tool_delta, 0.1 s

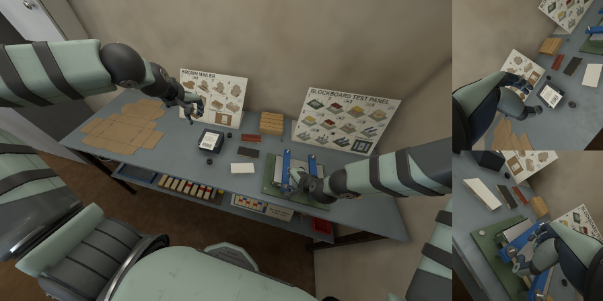R 259 570 268, 1 100 5, 2 -5 100, 22, tips 13 15 91, 14 63 92, 6 37 62, -8 34 56. L -107 346 407, 0 100 1, -45 1 -89, 36, tips 12 -15 104, 20 -63 105, 6 -63 105, -8 -34 55. Base. Head 17 53. Camera 695, 0 80 61, 100 0 0

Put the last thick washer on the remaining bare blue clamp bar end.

R500500498500500500499t500500500i500500500m500500500r500500500 L500499500500500500499t500500500m500500500r500500500 B500500500
